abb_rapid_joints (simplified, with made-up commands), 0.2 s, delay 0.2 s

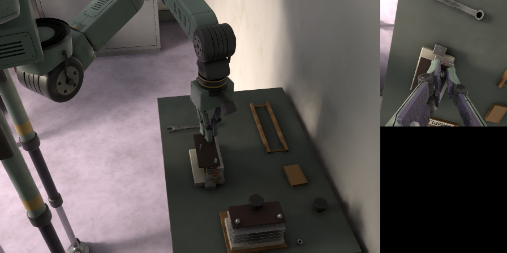R joints -37 108 80 126 70 88 -6, 550 -184 866, 0 0 -100, 100 10 0, 8. Torso joints 583. Base. Camera 259 -808 1528, 26 68 -69, 93 -36 -1
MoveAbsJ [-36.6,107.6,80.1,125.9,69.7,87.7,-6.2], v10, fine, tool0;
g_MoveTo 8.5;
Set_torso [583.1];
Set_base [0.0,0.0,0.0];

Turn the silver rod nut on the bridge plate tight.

MoveAbsJ [-35.5,102.2,77.5,126.2,72.8,92.8,34.4], v150, fine, tool0;
g_MoveTo 0.0;
Set_base [0.1,0.0,0.0];
